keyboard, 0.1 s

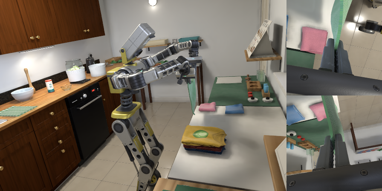R 240 386 1339, 25 74 62, -93 0 38, 5. L 318 385 1532, -8 98 -18, -93 0 38, 3. Base. Camera 1501, -4 31 95, 99 14 0

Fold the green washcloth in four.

R> a1 f3 z2 L> f2 x3
